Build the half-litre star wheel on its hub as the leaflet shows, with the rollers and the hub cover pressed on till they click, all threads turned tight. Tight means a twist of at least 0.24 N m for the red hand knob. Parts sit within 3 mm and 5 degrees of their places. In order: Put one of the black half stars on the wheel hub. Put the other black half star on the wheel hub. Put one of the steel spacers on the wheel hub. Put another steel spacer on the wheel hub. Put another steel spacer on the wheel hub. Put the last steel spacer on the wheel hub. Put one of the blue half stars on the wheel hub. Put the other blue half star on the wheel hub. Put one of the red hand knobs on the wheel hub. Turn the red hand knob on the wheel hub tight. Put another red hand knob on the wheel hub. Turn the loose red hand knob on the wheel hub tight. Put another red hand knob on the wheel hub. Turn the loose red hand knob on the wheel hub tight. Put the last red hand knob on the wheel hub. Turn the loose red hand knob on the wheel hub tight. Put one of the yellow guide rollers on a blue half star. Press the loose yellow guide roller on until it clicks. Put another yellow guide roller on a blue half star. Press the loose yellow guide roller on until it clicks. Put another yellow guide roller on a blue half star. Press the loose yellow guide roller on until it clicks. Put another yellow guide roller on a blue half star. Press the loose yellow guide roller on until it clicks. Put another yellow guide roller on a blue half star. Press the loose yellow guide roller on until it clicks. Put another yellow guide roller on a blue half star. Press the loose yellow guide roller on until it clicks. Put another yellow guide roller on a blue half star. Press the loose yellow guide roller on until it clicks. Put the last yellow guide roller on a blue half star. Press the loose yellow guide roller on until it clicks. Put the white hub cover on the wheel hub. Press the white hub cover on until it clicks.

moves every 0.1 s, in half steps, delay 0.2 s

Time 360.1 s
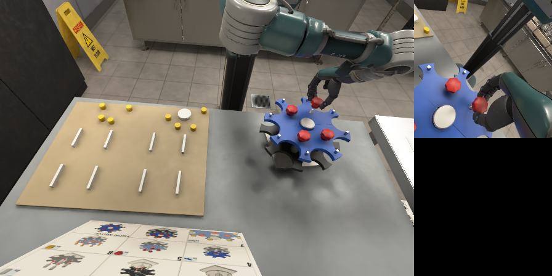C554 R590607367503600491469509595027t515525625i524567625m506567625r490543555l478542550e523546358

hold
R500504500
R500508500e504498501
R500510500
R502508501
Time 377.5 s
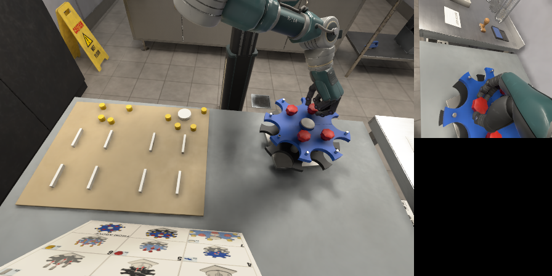C554 R591613366496600509559509420027t516524624i524565625m506567625r490542556l478541551e503534358

R497500501499606504500
R497500501499590504500
R497500503499552502500t501521494i499492498m500491497
Ri499493498m500492497e515500501
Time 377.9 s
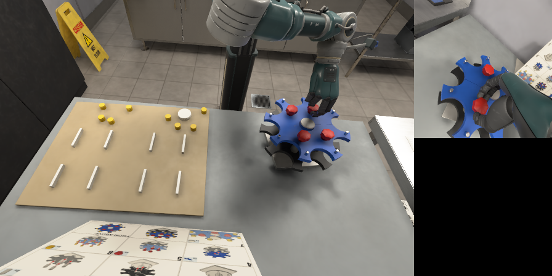C554 R591613366503600509485510402027t514524624i524565625m506567625r490543556l478541551e518543358

Rt502522494i499492498m500491496
hold
Rt501514497i499495499m499494498
R499498504500496500500t500503500i500499500m500498500
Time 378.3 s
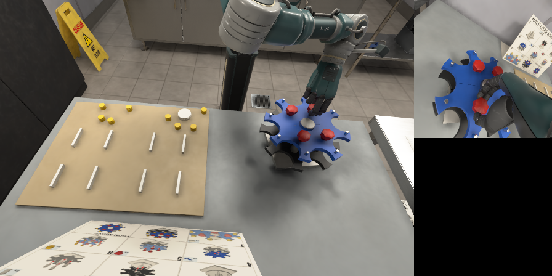C554 R590613366504600508463509408027t514524624i524565625m507567625r490543556l478541551e523545358

R499498504500488500500t500499500i500501500m500500501
R499500502500466500500t500499500i500501500m500501500
R501500503499440502500t499498500i500502500m500502500
R501500503499414502500t499498500i500502500m500503500e441466497
R504500501500396500500t499497500i500503500m500504500
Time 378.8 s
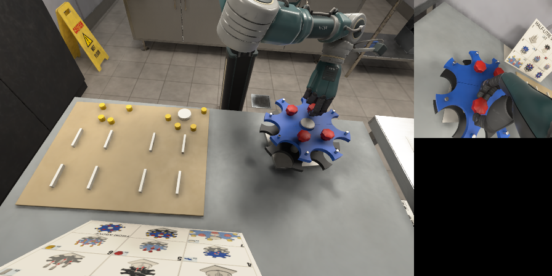C554 R590613366503600509478509403031t514522624i524567625m507568626r490543556l478541551e519543358

R504500501502388501500i500504500m500504500r500500501l500500501e418458503
R503502503502384501500t501500500i499504500r500500503l500500503
R503498503500384500500r500499504l500499503e432454510
R503498503500390500500r500498507l501498505
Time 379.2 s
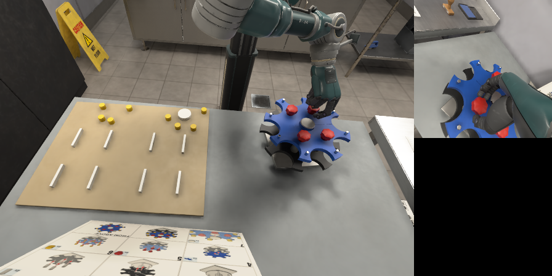C554 R590614366495600508549510413038t514519624i524571625m507573626r490543556l478541552e504535358

R503498503500408500500i500501500r500499504l500499503e482438508
R503498503501424498500r499501503l500500503e508428507
R503498503503432499500r500500502l500500502
R502498501500438500500r500500502
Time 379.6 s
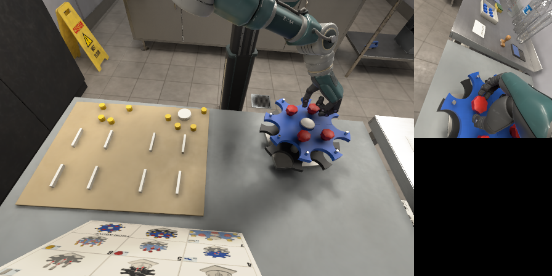C554 R590614366491600504592510461038t515520624i524573625m507574626r490541563l479540556e499527360

R503498499500446500500e504498500
R503500503500448500500r500499501l500500501e477552493
R500500506500448500500r500499501e469584492
R500500506500438500500e474604494
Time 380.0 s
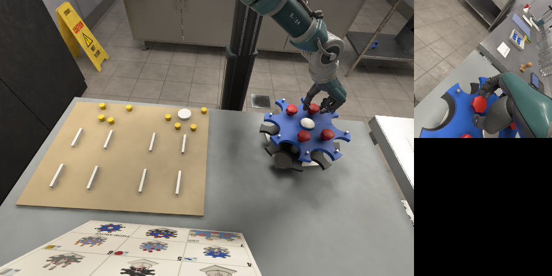C554 R591613366491600500599509504038t515520624i524573625m507574626r490541565l478540558e503517361

R502498507500420500500r500500501l501499501
R502500507502406501500e519596496
R502498505500394500500
R499502504500388500500
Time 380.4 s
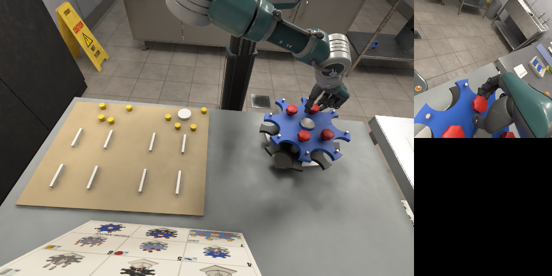C554 R590613366492600496588509547038t515520624i524573625m507574626r490540566l478539559e499535359

R499500504500386500500e582512493
R499500504499386502500
R499498502497384501500
R497498501497384501500e580492503
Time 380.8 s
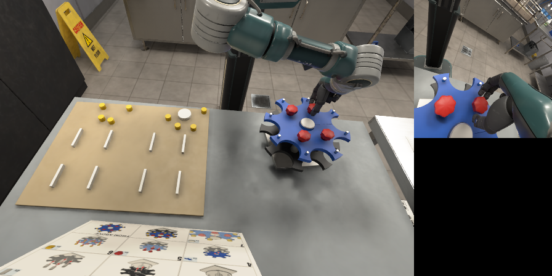C554 R590614366498600492531508595038t515520624i524573625m507574626r490540566l479539560e510545358

R496500499497386503500e580472505
R496500499497388503500e573464506
R498500499499394502500
R500498500499408502500
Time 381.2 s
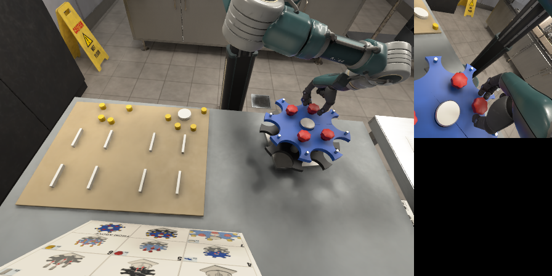C554 R590613366505600493452509587038t515520624i524573625m507574626r490540566l479539560e526543359

R500500500499444502500
hold
hold
Rm500499499
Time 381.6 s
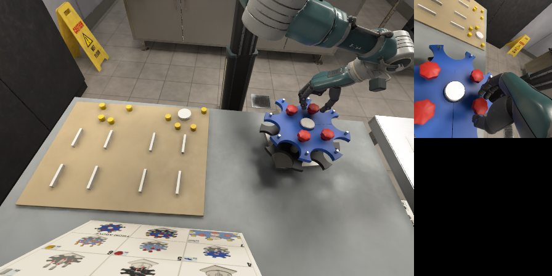C554 R590613366508600496410509543038t515520624i524573625m507574626r490540566l479539560e535539360

Rt500505500i500495500m500494499
Rm500495500
Ri500495500m500496500
R500500504t500499500i500495500m500495500
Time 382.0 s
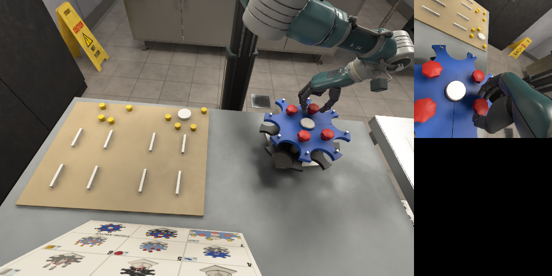C554 R590613366508600496410509542033t515522624i524571625m507570625r490540566l479539560e535539360

R500500504498502499500i500495500m499500500
R501500503498506499500i500495500m500501500e498498499
R501500503500526500500t500506499i500499499m500498499e496502499
R503500503500550500500t501514497i499495498m500493498r500500497l500500498
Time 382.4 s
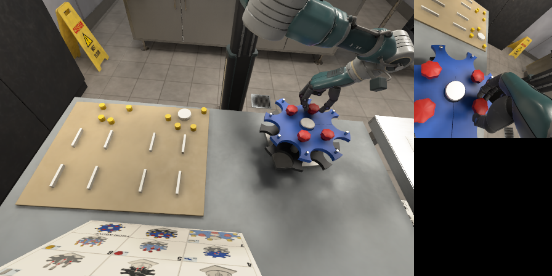C554 R589613366508600496410509543031t515521624i524566626m506569625r490540566l479539560e535539360

R503500503501578498500i499495498l501500497e470514495
R502500505501600498500t502511498r500500497
R503500503500612500500t502512498i499493498m500493498r500500497l501501497e443516493
R505500504500616500500t502515497i498492498m500492497r500500497
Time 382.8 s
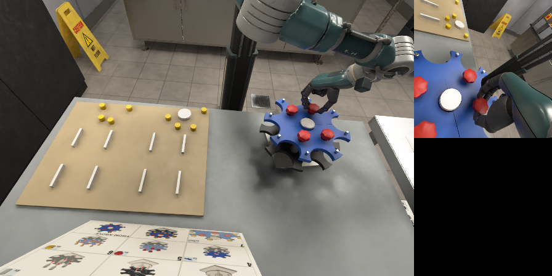C554 R590614366506600493435509576028t514524624i524566625m506568625r490540564l479539558e531541359

R506500502498616499500t502516496i498491498m499491497r500500497l500500498e422506496
R504500501499614497500t502518495i498490497m499490496r500500497l500500498
R504500500499614497500t502519495i498489497l500500498e418494503
R504500500498614499500t503521494i498488496m500489496r500501497l500501498
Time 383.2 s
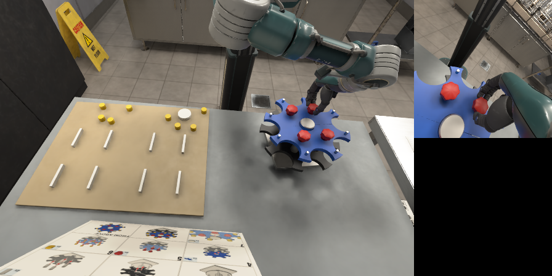C554 R590614367498600491511509599027t515525624i524566625m506567625r490540560l479539555e518543358

R505500498498614499500l500501498e431470508
R505502498498610499500e446452507
R503502497498596499500t502521494r499501499l500501499e470440506
R501502496498578499500
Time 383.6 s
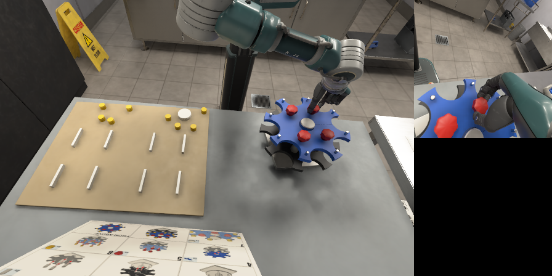C554 R590614367492600495580509560026t516525624i524566625m506567625r491541557l479540552e502540359

R501502496498570499500e488464504
R500502496497568501500t501521494i498489497r500501499l500501499e486488503
R499502497497568501500
R499502497497570501500
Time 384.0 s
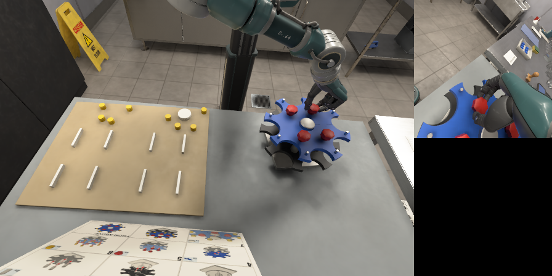C554 R591613367491600501599509508026t516525624i524565625m506566625r490542557l478541551e497530360

R499502497497574501500
R499502497497588501500
R499502497498600499500
R499502497498610499500t500521494r500501500e548550493
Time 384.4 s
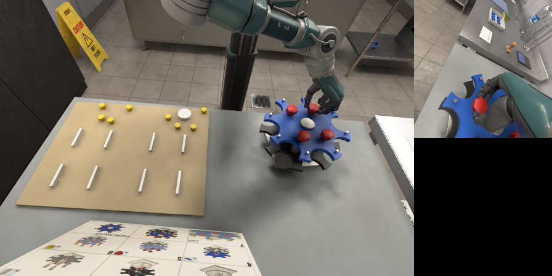C554 R591613367492600505590509458026t516525624i524566625m506567625r490542556l478542551e496533360

R498502499497614501500
R498502499499616502500e584540494
R497500501499616502500
R497500503499616502500e587538503
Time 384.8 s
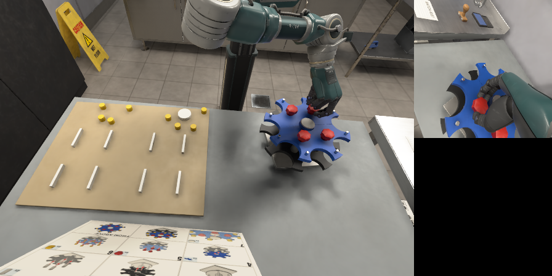C554 R591614366498600509535509407026t515525624i524565625m506567625r490543556l478542551e504544359

R498502506499614502500e585506503
R498500506499608502500e577478502
R498500506499596502500e568464502
R498500506500560500500
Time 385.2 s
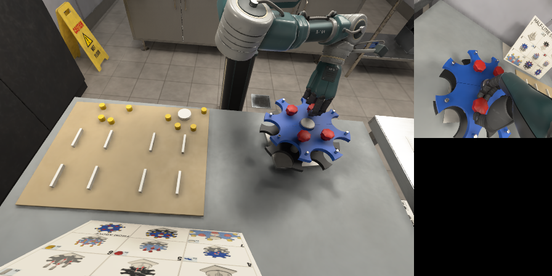C554 R590614366505600508456509411026t515524624i524565625m506567625r490543556l478542551e521550359

hold
R498500506500504500500
hold
R500500504
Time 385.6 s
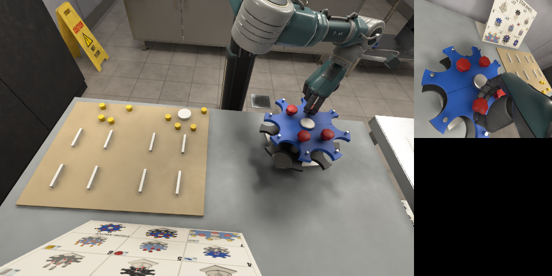C554 R590614366507600506427509432026t515524624i524565625m506567625r490543556l478542551e529546359

Rt500516496i499492498m500492498
R500500504500494500500t500505499i500497499m500497499
R499498502500488500500t500499500i500501500m500501500
R499500502500468500500t500499500e489478496
R502500501500446500500t499498500i499502500m500502500
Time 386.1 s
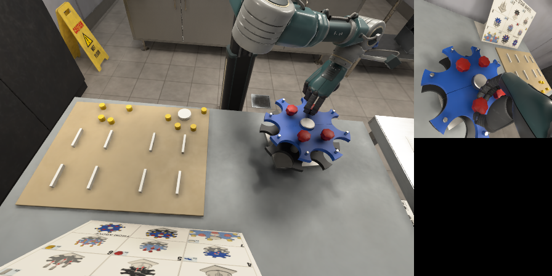C554 R590614366507600505427508432027t515524624i524566625m506567625r490543556l478542551e530546359

R502498501500416500500t499498500i500502500m500502500
R503500499502396501500t499496500i500504500m500504500e443458493
R503500499502386501500t500497500
R504500501500384500500t500499500i500504500m500503500r500500503l500499501e423456498
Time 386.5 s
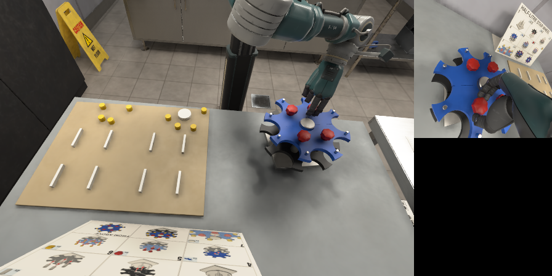C554 R590614366504600508456509410032t515521624i524568625m506569625r490543556l478542551e526541358

R503500503500382500500t500501500r500497506l501498505
R503498503500382500500r500499504l500498504e420460508
R504498501500384500500r500498506l501498506
R503498503500388500500r500499505e459446512
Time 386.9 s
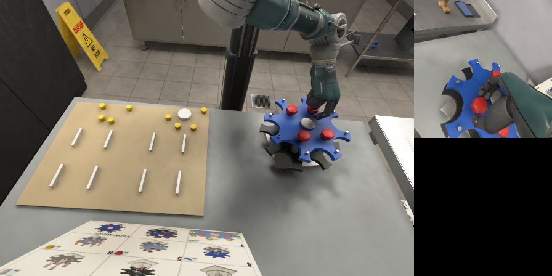C554 R590614366496600509536509407039t515519624i524573625m506573625r490542559l478541552e511532358

R503500503503406499500r500498503l501499504
R506498502503428499500r500500502
R505500504501440498500l500500501e534430511
R503498503500442500500e562412517
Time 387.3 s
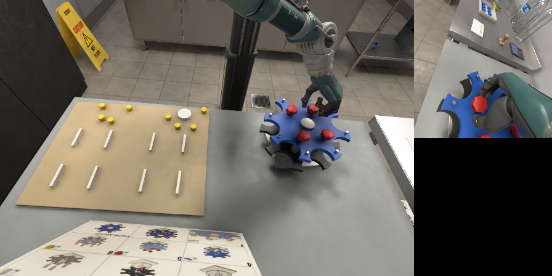C554 R590614366491600504591510459038t515520624i524573625m506573625r490540565l479539558e502521360

R502498501500450500500e546440513
R504498500498460499500
R500500504500464500500
R498500506502462501500e444586483
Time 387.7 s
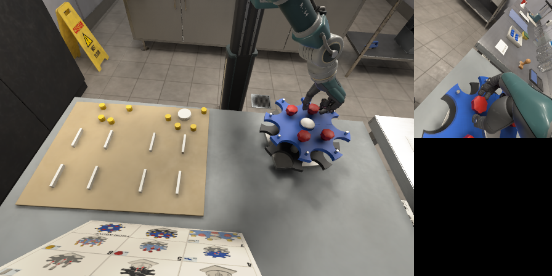C554 R591614366491600501600509498038t515520624i524573625m506573625r490540566l479539559e511507362

R500500504502462501500e452592486
R502500505500462500500e465582491
R503498508500444500500e472598494
R502500507500420500500
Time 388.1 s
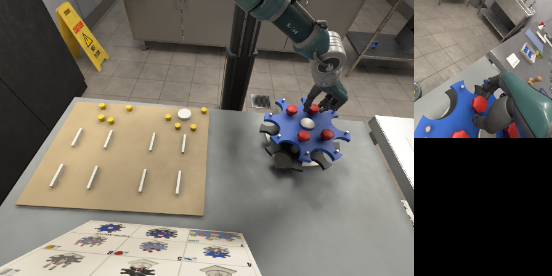C554 R590614366491600499597509524038t515520624i524573625m506573625r490540566l479539559e503520360

R499500504500400500500
R500498504500390500500
R500500504500388500500
R500500504499392502500e579514496
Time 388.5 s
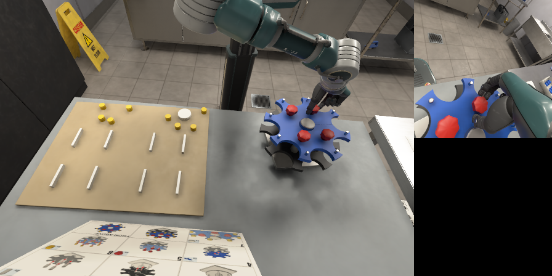C554 R590614366493600494572509569038t515520624i524573625m506573625r490540566l479539559e503538359

R499498504499414502500
R499498502499454502500
hold
hold
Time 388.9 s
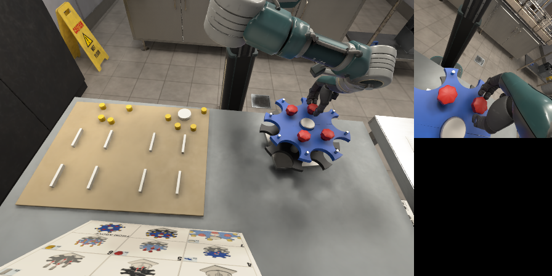C554 R590613366499600492508508599038t515520624i524573625m506573625r490540566l479539559e516542358

hold
hold
R502502505t500502500i500498500m500498500
Rt500505500i500495500m500495500
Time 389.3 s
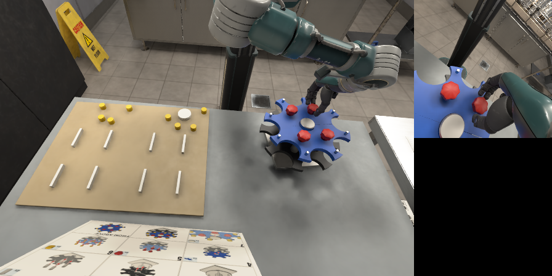C554 R590613366500600492502509600038t515520624i524573625m506573625r490540566l479539559e518542358

R500502504t500505500i500495500
Rt500505500i500495500m500495500
R501500503500502500500t500499500i500495500m500495500
Ri500495500m500501500
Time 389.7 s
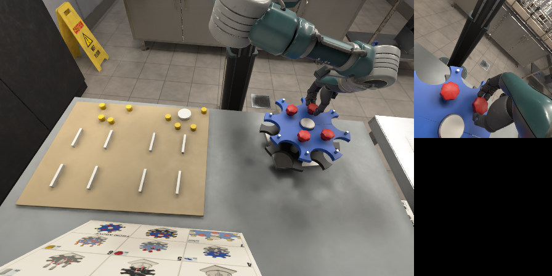C554 R590614366499600491502509600031t515523624i524569625m506569625r490540566l479539559e518542358

R501500503500502500500t502518496i499493498m500493497r500500499l500501499
R501500503500506500500t504536487i498486495m499485493r500500497l501500498
R502500501500526500500t504539485i497484494m499483493l501500497
R503500503498550499500t504533487i498485495m499485494r500500497l501500497e466494500
